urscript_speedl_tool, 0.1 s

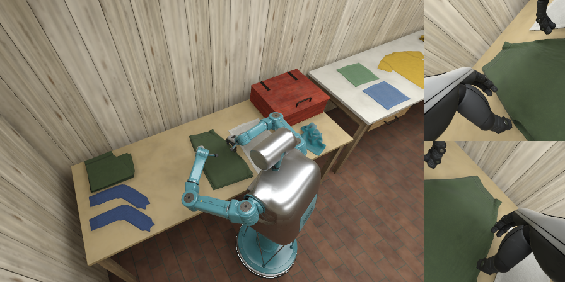R 83 1416 1058, 0 100 0, -47 0 88, 62, tips 15 8 124, 21 85 125, 4 86 125. L -114 1405 967, 1 100 0, 26 -1 -97, 63, tips 15 -8 125, 21 -85 126, 4 -86 125. Base. Camera 2299, -3 78 62, 100 4 0

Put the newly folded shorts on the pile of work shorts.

speedl(in_tool([-0.003, -0.001, 0.090, 0.00, 0.00, 0.00]), a=5) # right
rq_move(90) # right
set_thumb([0.000, 0.000, 0.000]) # right
set_index([0.000, 0.000, 0.000]) # right
set_middle([0.000, 0.000, 0.000]) # right
speedl(in_tool([0.006, -0.024, 0.098, 0.00, 0.00, 0.00]), a=5) # left
rq_move(88) # left
set_thumb([0.000, 0.000, 0.000]) # left
set_index([0.000, 0.000, 0.000]) # left
set_middle([0.000, 0.000, 0.000]) # left
set_base([0.000, 0.000, 0.00])
